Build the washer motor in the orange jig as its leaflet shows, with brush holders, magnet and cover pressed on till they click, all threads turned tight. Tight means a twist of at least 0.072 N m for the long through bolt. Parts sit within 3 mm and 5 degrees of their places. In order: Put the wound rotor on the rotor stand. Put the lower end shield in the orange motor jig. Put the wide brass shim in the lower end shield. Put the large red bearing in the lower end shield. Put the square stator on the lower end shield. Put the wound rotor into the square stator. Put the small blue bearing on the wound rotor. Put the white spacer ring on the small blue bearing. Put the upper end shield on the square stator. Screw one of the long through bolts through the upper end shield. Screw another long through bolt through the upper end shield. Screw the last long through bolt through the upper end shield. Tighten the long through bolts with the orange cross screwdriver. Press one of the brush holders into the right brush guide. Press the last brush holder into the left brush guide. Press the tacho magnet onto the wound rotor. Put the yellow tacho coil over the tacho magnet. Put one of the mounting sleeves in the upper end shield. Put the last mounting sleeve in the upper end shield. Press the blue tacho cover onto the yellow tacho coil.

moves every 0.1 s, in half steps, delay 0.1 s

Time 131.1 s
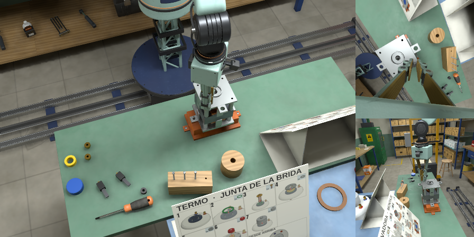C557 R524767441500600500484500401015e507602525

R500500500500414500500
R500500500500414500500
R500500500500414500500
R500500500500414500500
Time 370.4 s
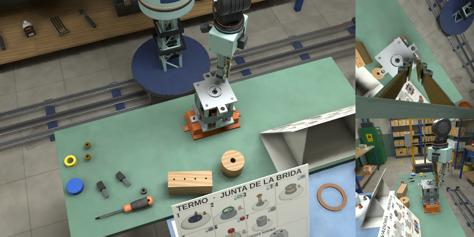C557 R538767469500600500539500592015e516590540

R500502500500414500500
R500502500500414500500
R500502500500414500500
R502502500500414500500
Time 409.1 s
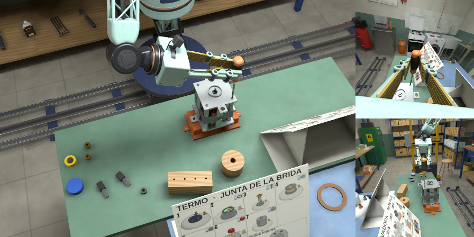C557 R541732447591538515517498401033e471614514

R500506502500518502500
R502506502500518502500
R502506502500518504500
R502506502500518504500
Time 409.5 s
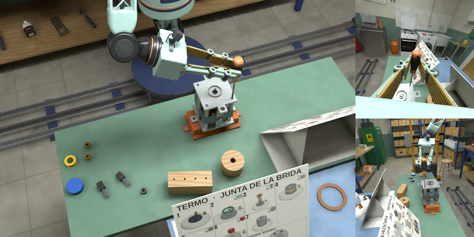C557 R541732447593538502503497400033e470608518

R500506502500518504500
R500506502500518502500
R500506502502516502500
R500506502502516502500
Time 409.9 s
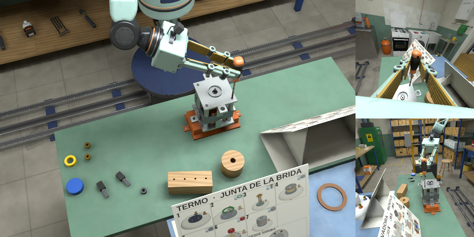C557 R541732448592538488488497401033e471602524

R500506502502518504500
R502506504502518504500
R502506504502518504500
R502506502502518502500
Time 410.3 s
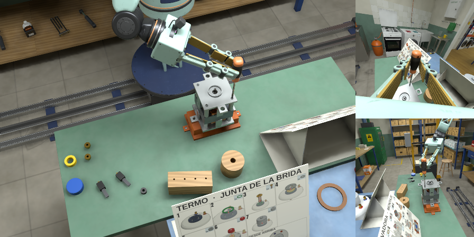C557 R541732448590538477476497403034e472598527

R500506502504516501500
R500506502504514501500
R500504502504512501500
R502496502502506500500
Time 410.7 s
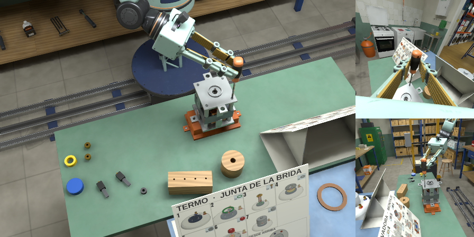C557 R541732449586539466464497407034e474594531

R502488500502496500500
R500480504502490500500
R499480510502492500500
R504488516500496498500
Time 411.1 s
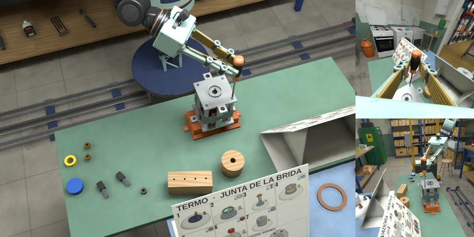C557 R541730449586539468466498406033e474593533

R506496517
R504500514
hold
hold
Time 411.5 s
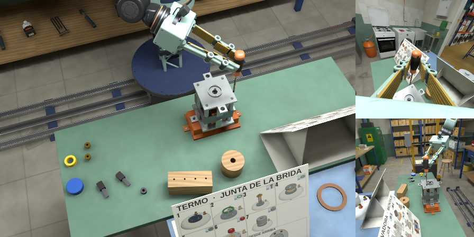C557 R542728452587539468467498406033e474591534

hold
R498492502500494500500
R497486506500490500500
R495488511500482500500
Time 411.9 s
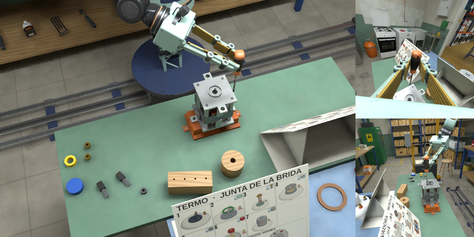C557 R542728453587539471469498405033e473591534

R494492515500474500500
R492498519500466498500
R489500522500464498500
R489500524500462498500
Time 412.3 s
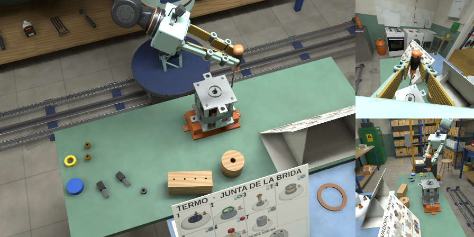C557 R540726455591540485484498401033e471594532

R489500524500462498500
R489500524502462498500
R487500522502464498500
R489500522500466498500
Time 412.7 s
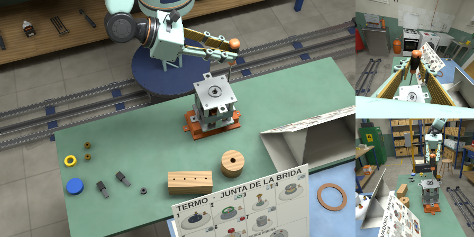C557 R538726460591540509510498401033e470600526

R490498519500470498500
R494502515500476498500
R495506511502482498500
R499512506502488498500
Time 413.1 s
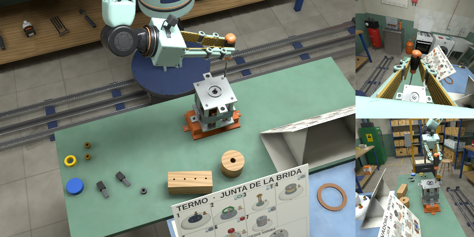C557 R535726464588540527531497405033e470606520

R500514502
R502510502
hold
R500500500
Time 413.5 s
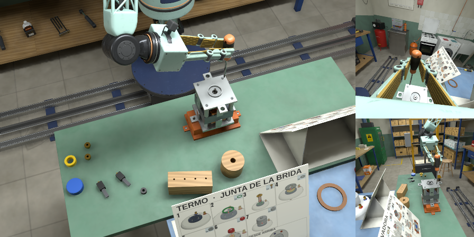C557 R535728465586538533536498407033e471610517

hold
hold
R502494500500496500500
R502490500500490500500
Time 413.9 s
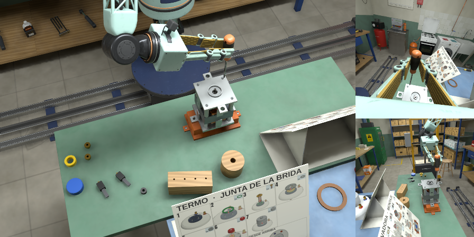C557 R535729465586539532536498407033e471609517

R504490498498480500500
R504492498498472500500
R506496497500468500500
R508498497502466498500
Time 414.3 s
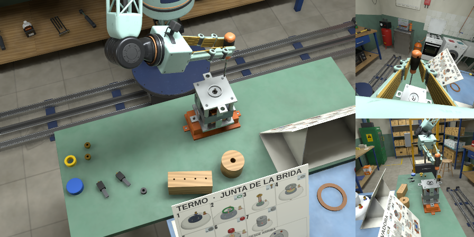C557 R536727464582540542547497412033e474612515

R508500499500466496500
R508502499500468496500
R506502499502474498500
R504506500502480498500
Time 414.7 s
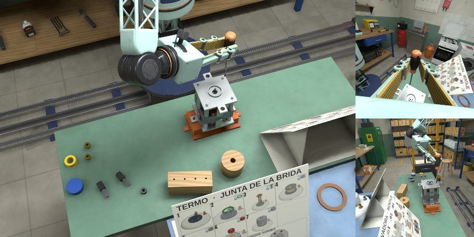C557 R537726464568540561568496427033e482623507

R502510500502488498500
R502514502
R500510500
hold
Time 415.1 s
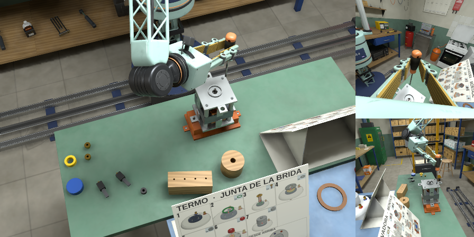C557 R538728464563539567573497432033e484627504

R500500500498500500500
hold
hold
R496502502500496500500
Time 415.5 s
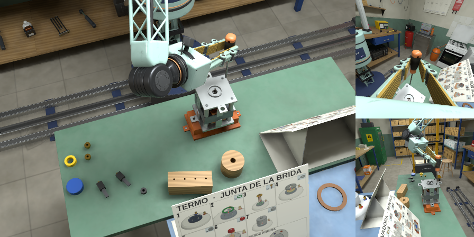C557 R538728464564539566573496432033e484627504

R493506505502494500500
R493508505502492500500
R493510505502492500500
R493508505500492500500
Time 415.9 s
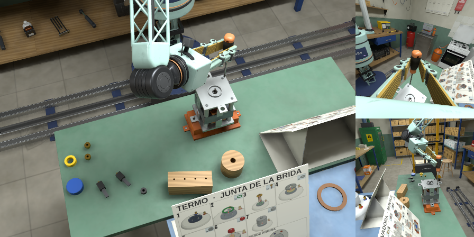C557 R537729465561539568575496434033e484628503

R495504505500494500500
R497502504500496500500
hold
R500500500
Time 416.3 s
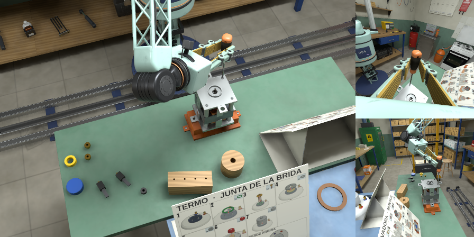C557 R535731466559539571578496438033e485630502

hold
hold
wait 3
R502502500
R502506500
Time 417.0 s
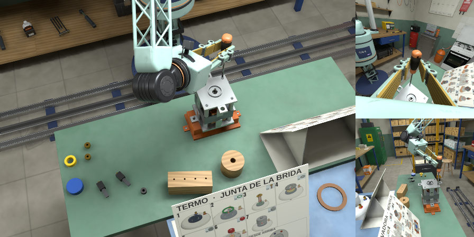C557 R535731466558539571578496438033e485630502

R500508500
R498508500
R500508500
R500508498
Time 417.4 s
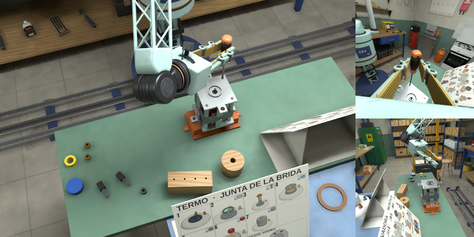C557 R535732466559539571578496438033e485631502

hold
R500508500
hold
hold
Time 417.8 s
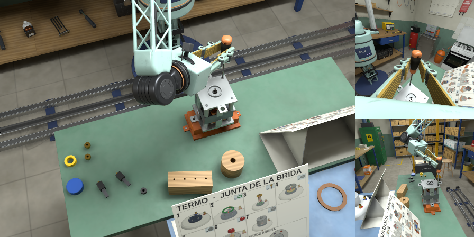C557 R535732466559538572578496438033e485632501

R500508500498506500500
R500508500498510500500
R498508502498516500500
R498508500498518502500
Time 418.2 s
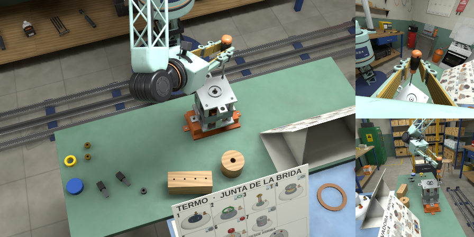C557 R535732466563538568574496433033e483629503

R498508502498518502500
R500508500498518502500
R500508500498518502500
R498508500498518502500
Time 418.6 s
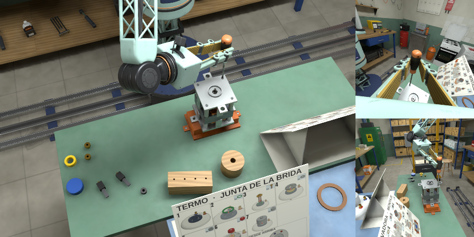C557 R535732466571538560566496425033e479625506

R498508502498518502500
R500508502498520502500
R500508500500518502500
R498508500500518502500
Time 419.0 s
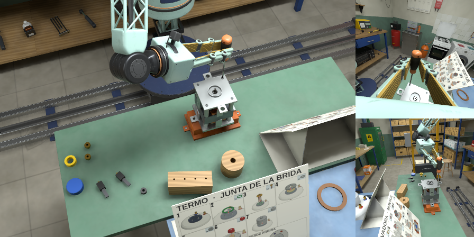C557 R534732467579538549554496416033e475619510

R500508500500518502500
R500508502499520504500
R500506502499520504500
R500508502500518504500
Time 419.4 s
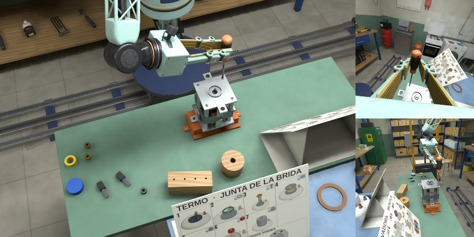C557 R534732467585538537541496409034e471612515

R500508502500518502500
R500508502500518502500
R498508502500518502500
R498506500500514504500
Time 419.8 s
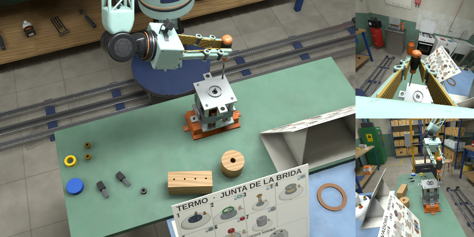C557 R534732468589538526530495405034e469609518

R500500498500504504500
R502492498500496502500
R503484496500492500500
R503478494500492498500
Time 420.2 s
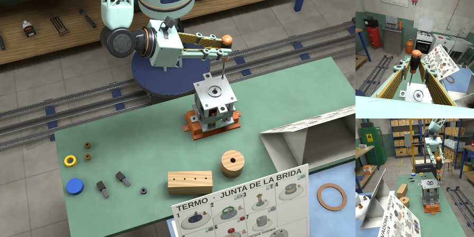C557 R534731468588539525529496404034e468606520

R504484487
R508492483
R506498487
R503500496
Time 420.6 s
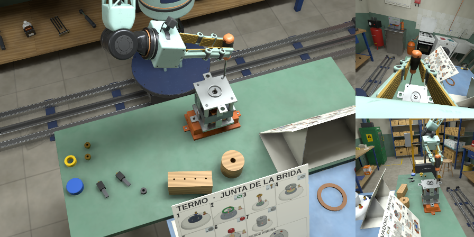C557 R535728465588539528532496405034e470607519

hold
hold
R492492497
R479484493500500502500
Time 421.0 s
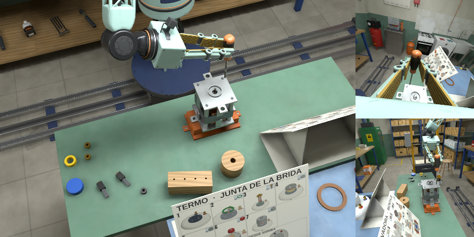C557 R535728465588538527531496405033e470607519

R456486487
R437494482500502500500
R425500477
R425500477500502498500
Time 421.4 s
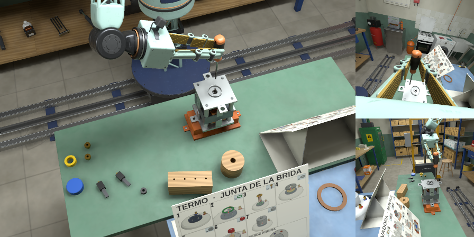C557 R525726462588539527531496405033e465607520

R439500479500502500500
R456502485500502500500
R477510493
R492516497
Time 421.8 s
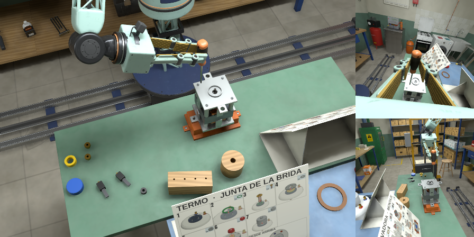C557 R513727458588539526530496405033e457611518

R498512500
hold
hold
R500500500
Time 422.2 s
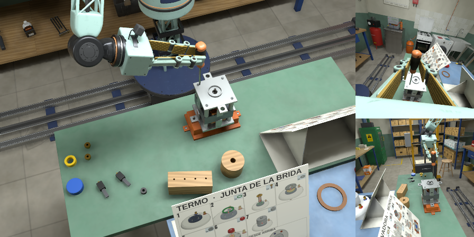C557 R513728458589539526529496405033e456612518

hold
R499506506
R496510513498500502500
R494512515
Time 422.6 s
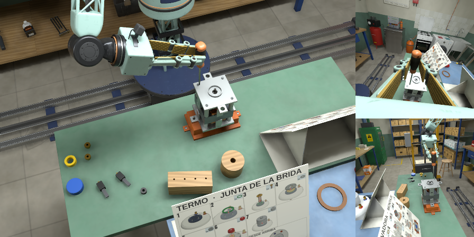C557 R513729459588539526529496405033e456612518

R494508513
R497506508
hold
hold
